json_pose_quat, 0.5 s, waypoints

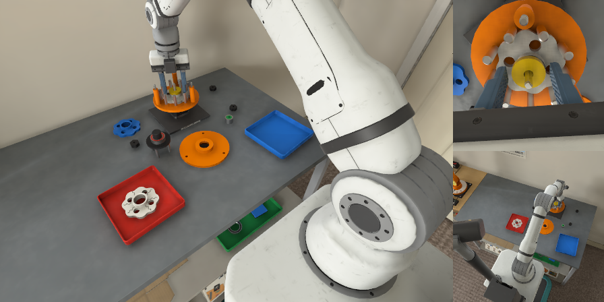R 705 -13 105, 0 0 -100, -47 -88 0, 50. Base. Camera 44 282 541, 55 -43 -72, -61 -80 0
{"arm": {"position": [0.705, -0.013, 0.105], "rotation": [0.001, -0.970, 0.241, 0.001], "gripper": 0.050}, "base": [0.000, 0.000, 0.000]}

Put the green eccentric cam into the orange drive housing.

{"arm": {"position": [0.695, -0.022, 0.179], "gripper": 0.040}}
